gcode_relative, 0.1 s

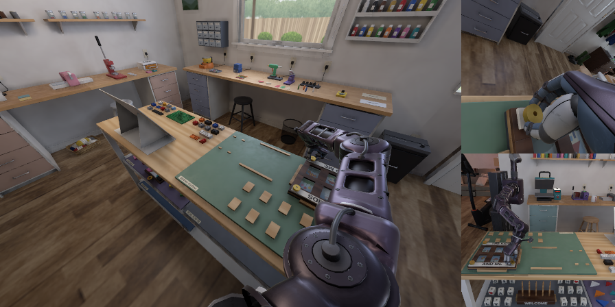R 289 -713 59, 0 0 -100, -47 -88 0, 21, tips 12 22 104, 20 55 105, 5 55 105, -9 36 47, -18 35 43. Base. Camera 116 -57 565, 59 -48 -65, -63 -77 0

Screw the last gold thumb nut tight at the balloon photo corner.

G91 G1 X0.0 Y0.0 Z0.0 A0.0 B0.0 C0.0 S6.1
M100 (thumb) -0.8 -3.0 0.0
M100 (middle) -0.4 1.7 0.7
